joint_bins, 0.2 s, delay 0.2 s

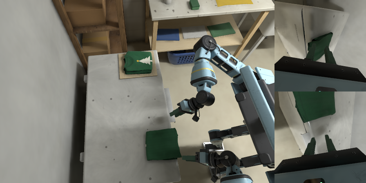R joints 150 43 -104 129 -115 76 -2, 526 -146 930, 65 5 -76, 76 4 65, 33. L joints 144 39 -103 137 46 -75 6, 508 95 924, 76 -20 -61, 60 -11 79, 30. Torso joints 286. Base. Camera 748 228 1940, -2 -48 -88, -100 9 -3

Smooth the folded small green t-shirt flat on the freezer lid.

125 124 121 137 104 129 143 76 123 129 124 131 114 130 130 69 129 128 128 128
